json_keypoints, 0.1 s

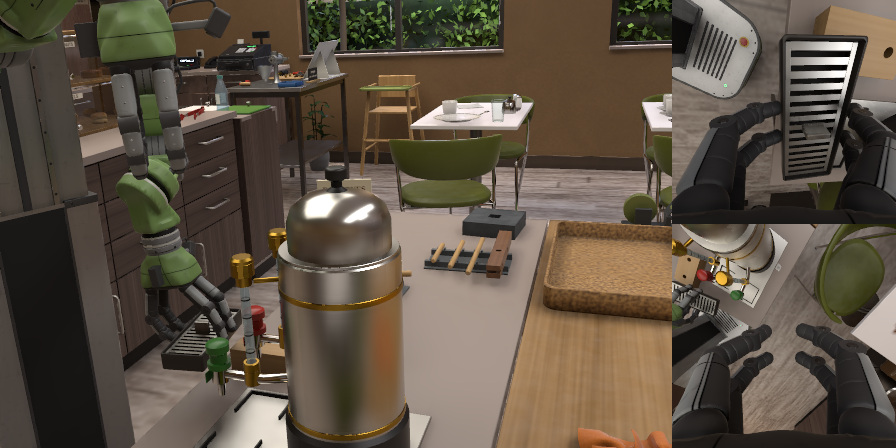R 635 -107 1201, 3 4 -100, 86 -51 1, 26, tips 18 -21 147, 18 21 147, -18 21 147, -18 -21 147. L 319 80 835, 11 7 -99, 85 51 13, 67, tips 18 74 143, 18 -9 143, -18 -8 142, -18 75 145. Base. Camera 1244 -449 1331, -69 66 -29, 70 71 -5
{"right": {"points": [631.0, -111.8, 1321.2, 615.3, -95.6, 1201.2, 654.5, -119.0, 1201.6], "thumb": [18.0, -20.6, 147.0], "index": [18.4, 21.0, 146.7], "middle": [-18.4, 21.0, 146.7], "ring": [-18.4, -21.2, 146.8]}, "left": {"points": [305.1, 71.3, 954.3, 355.9, 102.3, 841.3, 281.5, 57.9, 829.5], "thumb": [18.2, 74.1, 143.3], "index": [18.4, -9.3, 143.0], "middle": [-18.4, -8.3, 142.2], "ring": [-18.4, 74.8, 145.0]}, "base": [0.0, 0.0, 0.000]}

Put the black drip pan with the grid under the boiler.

{"right": {"points": [631.7, -112.3, 1320.7, 615.9, -96.0, 1200.7, 655.2, -119.5, 1201.1], "index": [18.4, 21.2, 146.6], "middle": [-18.4, 21.1, 146.7], "ring": [-18.4, -21.3, 146.8]}, "left": {"points": [348.0, 46.8, 927.7, 393.7, 70.7, 813.4, 329.7, 37.1, 804.0], "thumb": [17.7, 62.5, 146.7], "index": [18.4, 2.1, 137.7], "middle": [-18.4, 2.7, 136.5], "ring": [-18.4, 65.0, 148.4]}, "base": [0.1, -0.2, 0.000]}
